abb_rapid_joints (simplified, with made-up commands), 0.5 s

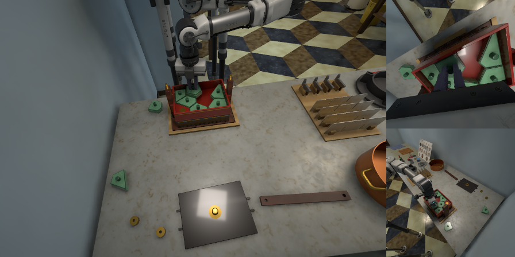R joints -62 93 91 145 90 86 111, 524 -50 122, 1 0 -100, 24 97 0, 14. Torso joints 666. Base. Camera 1078 -57 623, -56 -2 -83, 9 99 -9
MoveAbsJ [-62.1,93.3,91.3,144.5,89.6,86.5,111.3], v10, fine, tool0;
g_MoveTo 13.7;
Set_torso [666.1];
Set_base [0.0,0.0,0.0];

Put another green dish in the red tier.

MoveAbsJ [-61.9,92.3,94.8,144.4,93.0,85.3,111.2], v40, fine, tool0;
g_MoveTo 23.7;
Set_base [0.2,0.2,0.0];
